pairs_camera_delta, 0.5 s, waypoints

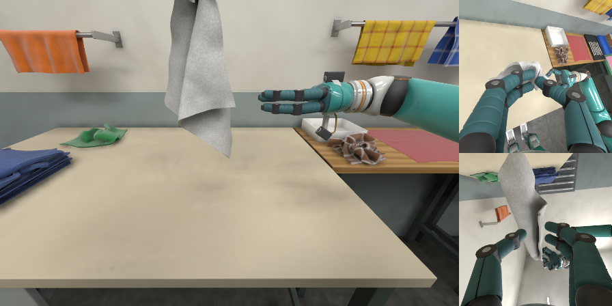R 76 -105 361, -100 1 4, -3 40 -91, 29, tips 0 -23 146, 12 23 147, -12 23 147. L -64 -263 274, 45 36 82, 89 -19 -41, 0, tips 0 8 143, 12 -8 145, -12 -9 145. Base. Head 0 26. Camera 1074, 0 -90 -44

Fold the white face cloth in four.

R: position x=-7 y=+0 z=+2 rotation rx=+2.2 ry=-1.5 rz=+1.4 grip=-1 thumb thumb_x=+0 thumb_y=+0 thumb_z=+0 index index_x=+0 index_y=-1 index_z=+0 middle middle_x=+0 middle_y=-1 middle_z=+0 | L: position x=+0 y=+0 z=+0 thumb thumb_x=+0 thumb_y=-21 thumb_z=-13 index index_x=+0 index_y=+18 index_z=-9 middle middle_x=+0 middle_y=+17 middle_z=-9 | base forward=+0 left=+0 turn_left=+0.0
